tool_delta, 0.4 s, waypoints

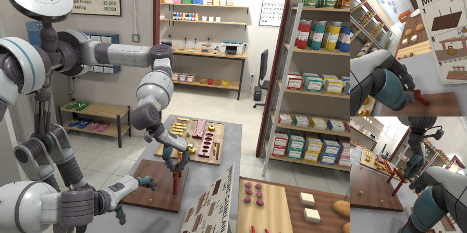R -109 626 671, 33 87 36, 58 -49 65, 119, tips 21 -14 152, 30 130 154, 6 130 154. L 23 608 854, 1 100 0, -98 1 -20, 3, tips 23 -47 152, 33 -69 153, 8 -72 153. Base. Camera 1620, 1 41 91, 100 -4 0

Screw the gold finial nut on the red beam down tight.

R498501501500500500500t500500500i500500500m500500500 L498499506498501595497t501481493i499507497m500510495 B500500500
